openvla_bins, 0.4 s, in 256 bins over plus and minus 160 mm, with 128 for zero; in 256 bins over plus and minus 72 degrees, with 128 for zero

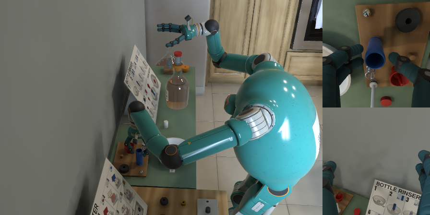R 15 -334 1832, -96 21 -16, -27 -67 69, 126, tips 0 -75 146, 12 74 147, -12 74 147. L -103 200 1782, 1 82 57, -99 -8 13, 40, tips 0 29 146, 12 -28 147, -12 -28 147. Base. Camera 1269, -1 -82 -57

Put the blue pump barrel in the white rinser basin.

128 128 128 128 128 128 255 128 128 128 128 128 128 128 128 128 128 128 128 128 128 128 47 128 123 128 128 132 128 128 132 128 128 128 128
